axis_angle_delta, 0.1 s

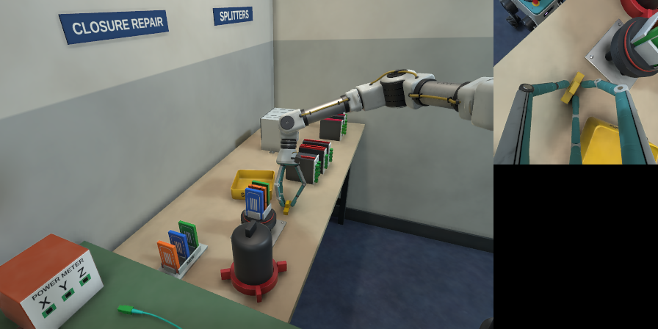R 589 -351 27, -10 39 -91, 98 21 -1, 30, tips 0 -22 200, 17 10 199, -19 11 199. Base. Camera 298 510 669, 41 -79 -46, -90 -43 -6

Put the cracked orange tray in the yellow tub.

position: 0.0 0.0 2.0; rotation: -0.38 -0.62 0.69 0.7; gripper: 2.9; thumb: 0.0 0.2 0.0; index: 0.1 0.0 0.0; middle: 0.0 0.0 0.1
base: 0.0 0.0 0.0
